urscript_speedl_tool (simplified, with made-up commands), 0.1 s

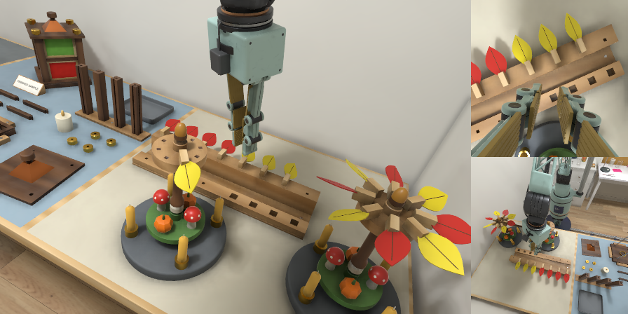R 71 346 555, 16 98 9, 55 -1 -83, 26. Camera 512, 9 58 81, 99 -15 0

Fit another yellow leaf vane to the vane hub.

speedl(in_tool([0.068, -0.063, 0.118, 0.30, 0.35, -0.99]), a=5)
rq_move(217)
